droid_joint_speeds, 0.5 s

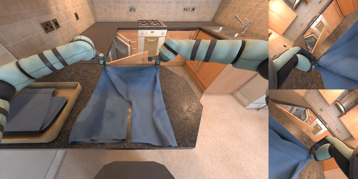R joints 106 55 -91 91 -138 73 -125, 641 -143 1050, 14 -1 -99, 99 -8 14, 0, tips 16 39 102, 19 47 106, 6 43 104. L joints 85 59 -62 93 79 -82 80, 642 194 1050, 14 0 -99, -99 0 -14, 0, tips 11 -40 101, 19 -47 105, 3 -46 104. Torso joints 238. Base. Head 0 39. Camera 150 0 1363, 69 0 -73, 0 -100 0

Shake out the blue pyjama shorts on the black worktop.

[0.00, 0.00, 0.00, -0.01, 0.00, 0.00, 0.00, 1.00, 0.000, 0.000, 0.000, 0.000, 0.000, 0.000, 0.000, 0.000, 0.000, 0.00, 0.00, 0.00, -0.01, 0.00, 0.00, -0.01, 1.00, 0.000, 0.000, 0.000, 0.000, 0.000, 0.000, 0.000, 0.000, 0.000, 0.000, 0.000, 0.000, 0.000, 0.00, 0.00]
